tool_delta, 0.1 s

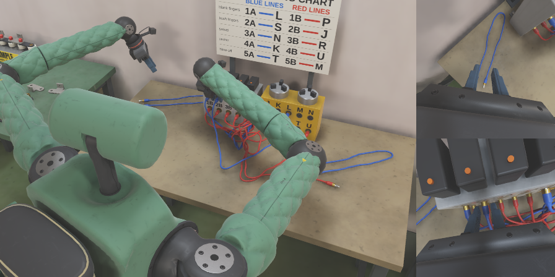R 4 954 1378, 19 89 42, 91 0 -41, 24. L -263 896 1537, 42 91 8, 20 0 -98, 27. Base. Camera 1076, -2 65 76, 100 3 0

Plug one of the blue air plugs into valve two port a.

R500502478500500500501 L500500500 B500500500
